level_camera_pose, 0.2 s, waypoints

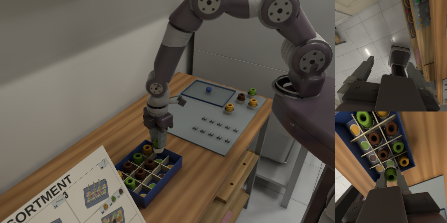R -30 625 740, -1 100 0, -65 -1 76, 30. L 202 460 177, 0 100 0, -40 0 91, 94. Base. Camera 727, 0 56 83, 100 0 0
R492656435499600500435499576030 L551615294500600500460500591094 B500500500

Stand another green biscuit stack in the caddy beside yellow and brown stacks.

R493658435499600500435499576024
